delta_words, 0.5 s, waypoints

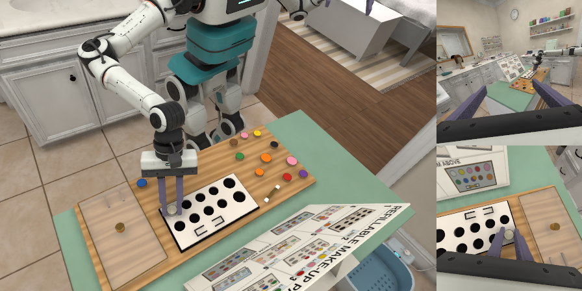R -55 662 325, 6 91 -40, -99 0 -14, 26. L 493 367 976, -28 19 -94, -96 2 29, 128. Base. Camera 706, 8 76 64, 99 -10 0

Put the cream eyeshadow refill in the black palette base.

R down 3 tipaway 0 open 15 B500500500
